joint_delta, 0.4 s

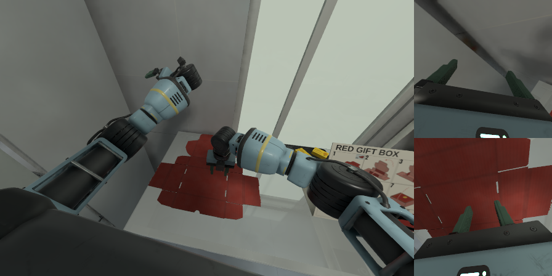R joints 87 0 -89 67 74 -82 62, 495 60 74, 5 4 -100, 11 -99 -3, 50. L joints 87 15 -46 54 -21 -101 15, 688 391 367, 35 88 -33, 42 -46 -78, 110. Torso joints 500. Base. Head 14 40. Camera 119 21 594, 74 18 -65, 24 -97 0

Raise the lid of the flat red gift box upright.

R491493501496514471530500 B500500500 E500500
